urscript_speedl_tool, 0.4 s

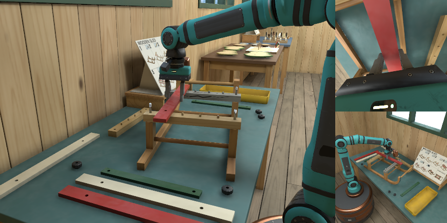R 28 312 1065, 0 100 0, -97 0 23, 41. Camera 482, 0 33 95, 100 0 0

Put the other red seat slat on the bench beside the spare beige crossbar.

speedl(in_tool([-0.002, 0.000, -0.034, 0.00, 0.00, 0.00]), a=5)
rq_move(182)
